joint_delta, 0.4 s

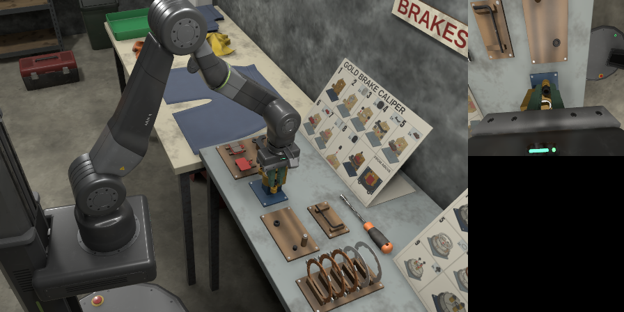R joints -12 39 91 0 50 -88, 540 40 93, 1 0 -100, -99 -17 -1, 16. Torso joints 490. Base. Camera 196 -799 970, 19 73 -66, 97 -23 2

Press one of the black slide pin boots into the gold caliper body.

R499511503500486501484
